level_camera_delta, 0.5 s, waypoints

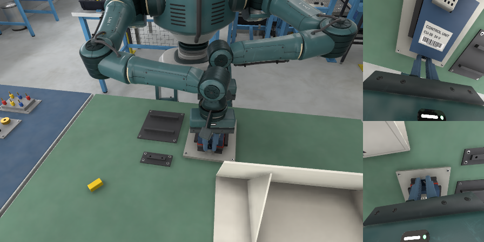R 63 506 434, -1 100 -1, -100 -1 5, 13. L 90 507 573, 0 100 1, -100 0 6, 13. Base. Camera 1400, -2 68 73, 100 3 0

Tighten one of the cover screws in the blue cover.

R502500499500465500487 L498500500500465500487 B500500500
